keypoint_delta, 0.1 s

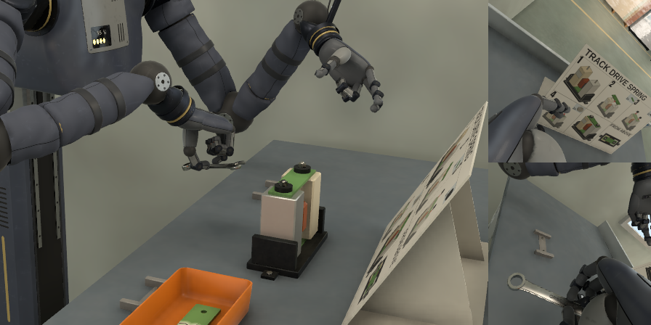R -42 471 1367, 18 98 3, 77 -16 62, 2, tips 18 34 106, 19 57 108, 7 44 64, -10 41 58, -22 41 52. L 200 321 1406, -21 33 -92, -90 -44 5, 96, tips 15 12 123, 23 -106 124, 6 -106 125, -10 -40 66, -21 -39 60. Base. Camera 585, 1 32 95, 100 -3 0

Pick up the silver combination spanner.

R506484485500499499489502498t500503498i500496498m500500500r500500500l500500500 L500500500t500500500i500500500m500500500r500500500l500500499 B500500500
